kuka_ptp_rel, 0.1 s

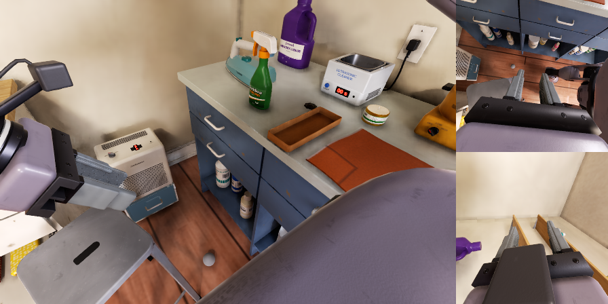R joints 55 95 -31 89 -15 2 -1, 499 -590 1330, 92 -3 40, -36 35 86, 61. L joints 83 24 -66 110 -86 78 -4, 368 -29 1022, -1 -57 -82, -100 1 0, 34. Torso joints 328. Head -35 42. Camera 127 -48 1259, 61 -43 -67, -57 -82 0

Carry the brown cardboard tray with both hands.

R: PTP_REL {A1 2.04, A2 -2.92, A3 -0.68, A4 0.21, A5 3.69, A6 -6.65, A7 0.00}
L: PTP_REL {A1 -0.45, A2 0.03, A3 -0.10, A4 0.13, A5 -0.42, A6 -0.12, A7 -0.07}
SET_torso({t1 3.0})
